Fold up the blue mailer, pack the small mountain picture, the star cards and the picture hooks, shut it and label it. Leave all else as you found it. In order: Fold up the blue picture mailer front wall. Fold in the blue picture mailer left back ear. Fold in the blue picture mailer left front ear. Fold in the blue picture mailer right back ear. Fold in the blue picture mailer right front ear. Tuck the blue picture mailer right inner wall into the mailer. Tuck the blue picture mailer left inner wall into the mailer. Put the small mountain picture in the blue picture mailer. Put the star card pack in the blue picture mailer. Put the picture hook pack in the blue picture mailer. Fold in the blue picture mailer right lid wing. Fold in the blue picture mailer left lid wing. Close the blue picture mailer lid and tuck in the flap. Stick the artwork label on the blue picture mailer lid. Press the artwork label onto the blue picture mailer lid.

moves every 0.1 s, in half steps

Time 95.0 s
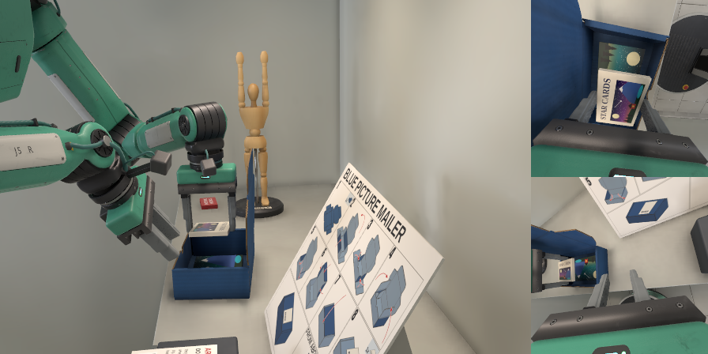C515 R459588469546579540509540409036e393527365 L468603531502600503400502502075e411569601

L512528501521500501500
L512542501521500501500
L507550501516500501500
L502556504509500500500
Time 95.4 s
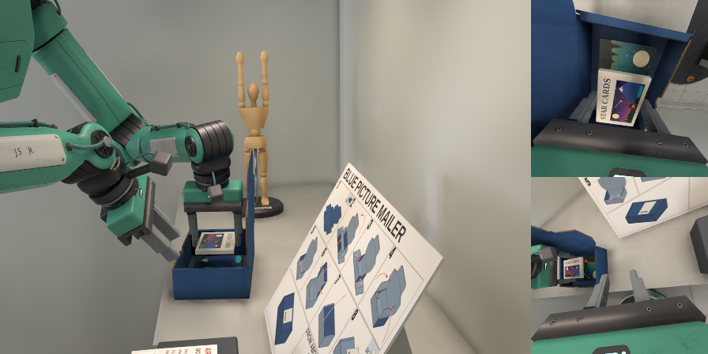C515 R459588469546579540508540409036e393527365 L470610531500599516400500502075e415568596

L499556503
L499544503
L498526501
L498510501
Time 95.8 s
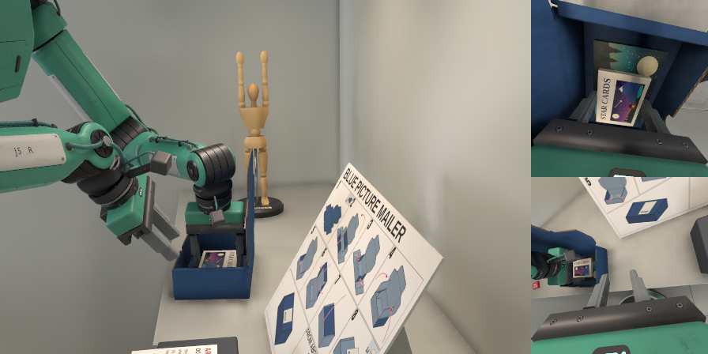C515 R459588469546579540509540409036e393527365 L470621531500598518400500502075e413570595

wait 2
L499498503
hold
L499500503
L500500504
hold
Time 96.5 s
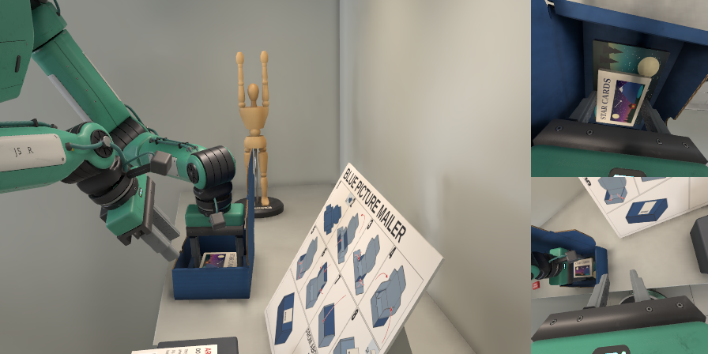C515 R459588469546579540509540409036e393527365 L471622531501598518400500502075e413570595

hold
hold
L498502501
L498506501
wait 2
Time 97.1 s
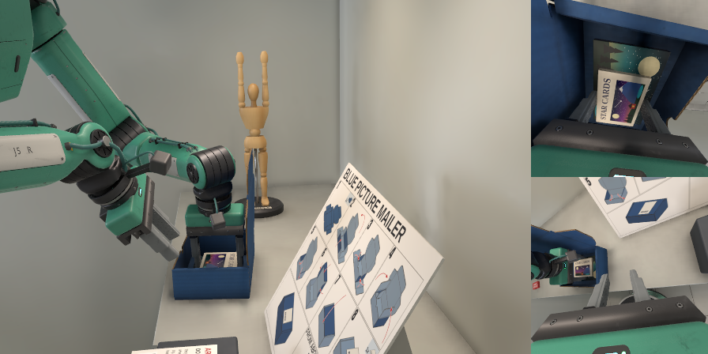C515 R459588469546579540509540409036e393527365 L471622531501598518400501502075e413570595

L498506501501500502510
L498506501501500502508
hold
L497506504
L497500504
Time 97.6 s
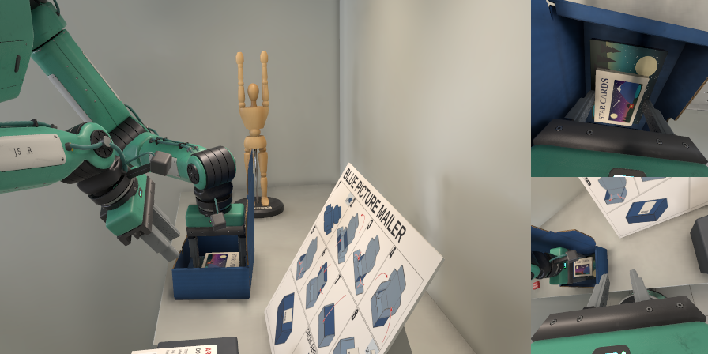C515 R459588469546579540509540409036e393527365 L471622531501598519400500502083e413570594

L497472504
L495438503498500501500
L487416502490500498500
L477416507481498498500
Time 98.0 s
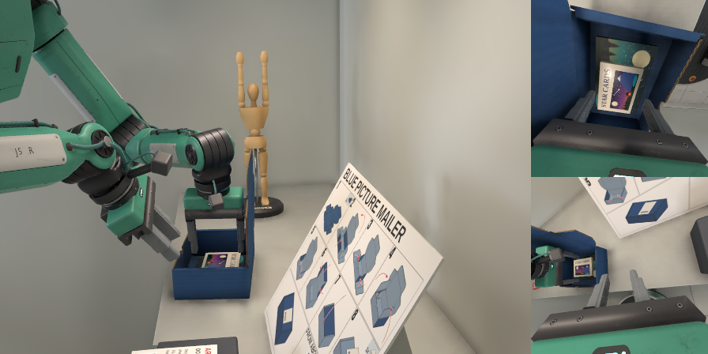C515 R459588469546579540509540409036e393527365 L470611531501599516400501502083e414569597

L465432530471490496500e456510552
L458452556468482493500
L462476582479474492500
L469494599488466494500
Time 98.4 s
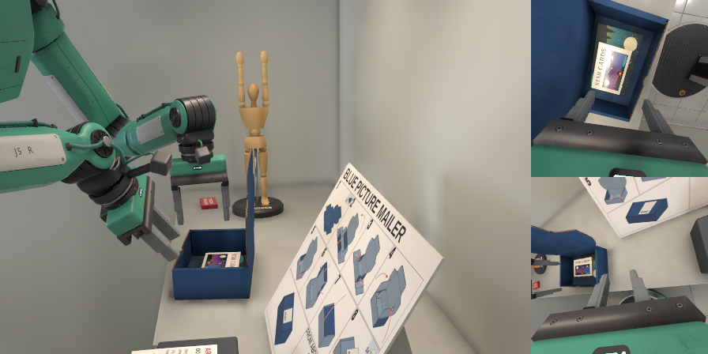C515 R459588469546579540509540409036e393527365 L462600541505600497401505490083e401570611

L476506604493464494500
L479506605495464494500
L477504606497464495500
L477504606497464495500e421480562
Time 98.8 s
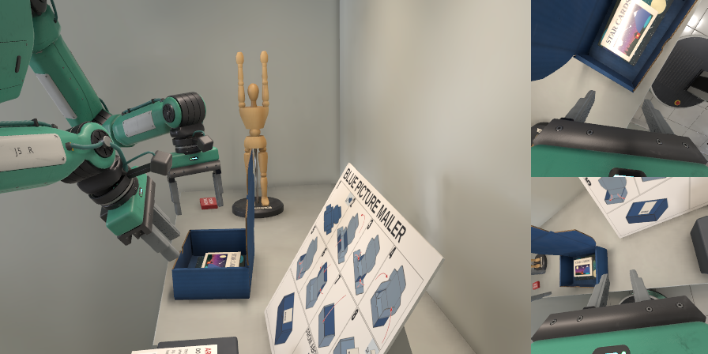C515 R459588469546579540509540409036e393527365 L458601564511599495407508463083e385567628

L477506606495464494500e418476557
L479504605495462494500e421472553
L480504607497460495500
L482502606496458495500
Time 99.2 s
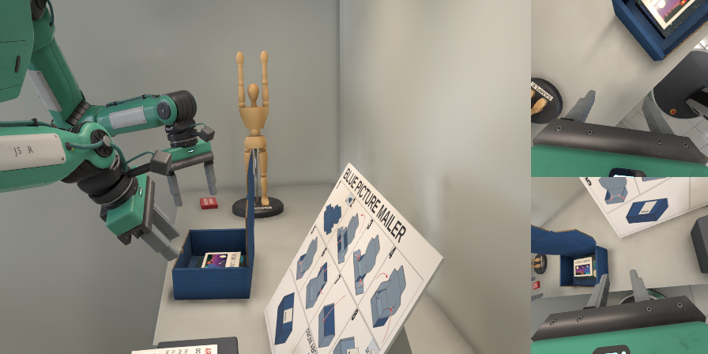C515 R459588469546579540509540409036e393527365 L453602587517599495422510438083e367561640

L484502605496456495500
L484502605496454495500e432472524
L484502607496452495500e435478513
L487500608494450496500e442484508
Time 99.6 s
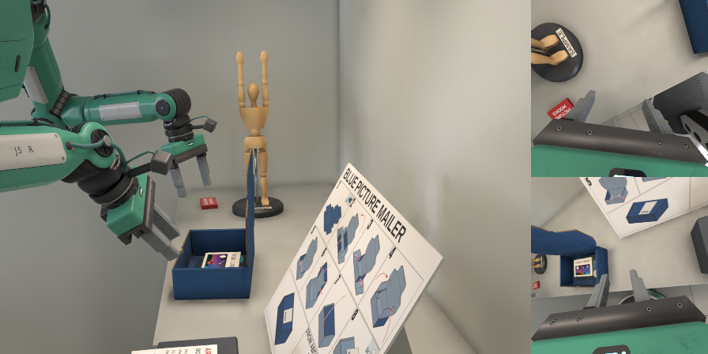C515 R459588469546579540509540409036e393527365 L450603609521598497447509415083e352555646

L489498607494448496500e452490501
L491498606494448496500e457496494
L491500606494446496500e466502489
L489500607494444496500e473506486
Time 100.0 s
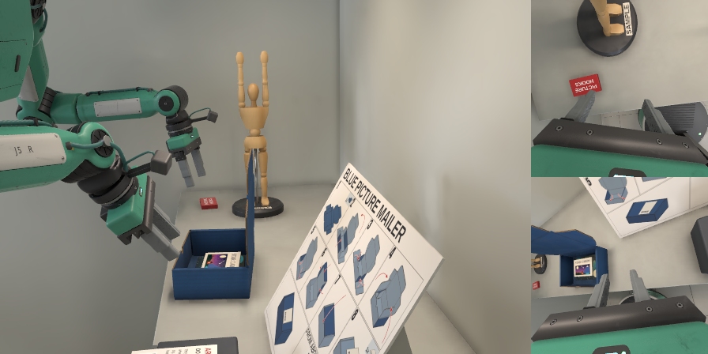C515 R459588469546579540509540409036e393527365 L448603633524597500484504401083e343554645

L489498607494444496500e482510486
L490498600494450496500e491510486
L493498561497468499500
L497498521
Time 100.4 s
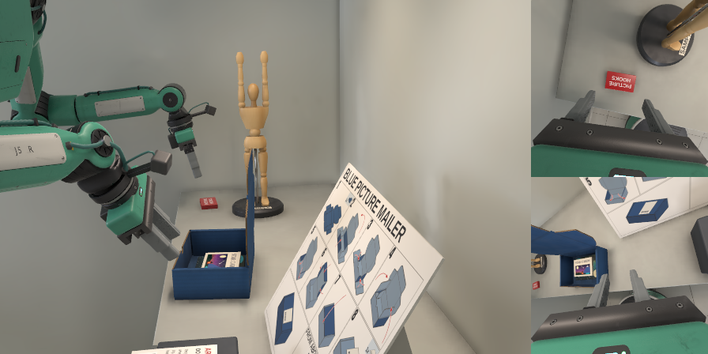C515 R459588470546579539509540409036e393527365 L446603652525597504519499402083e340555642

hold
hold
hold
hold
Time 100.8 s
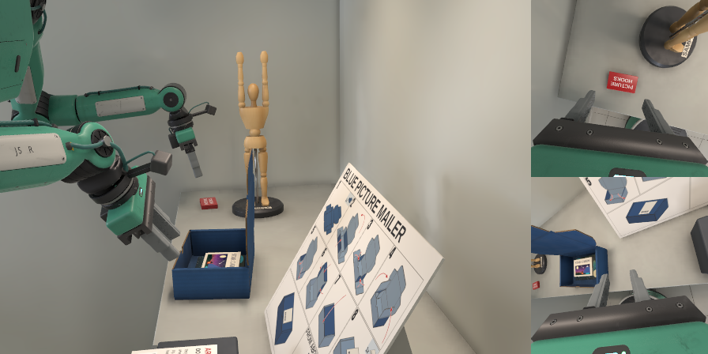C515 R459588469546579539509540409036e393527365 L446603653525597505519500402083e340555642

L498498496
L497498495
L498498496
hold
hold
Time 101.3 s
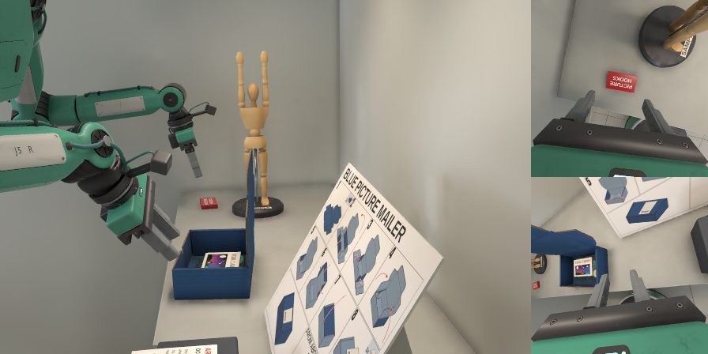C515 R459588469546579539509540409036e393527365 L446603652525597505519500402083e340555642

L511540499499502498521
L524582500
L527594501500502500500
L523582502
